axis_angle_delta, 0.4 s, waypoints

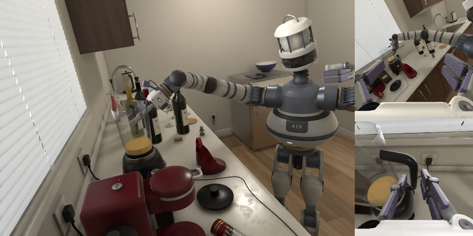R 621 -500 1167, 66 -54 -52, -65 -75 -6, 31. L 266 98 1249, 11 -99 -7, -90 -7 -43, 120. Camera 1193 120 1451, -76 -55 -35, -54 83 -15

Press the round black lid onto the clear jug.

right position: -3.4 3.3 1.2; gripper: 3.8
left position: 0.0 0.0 0.0
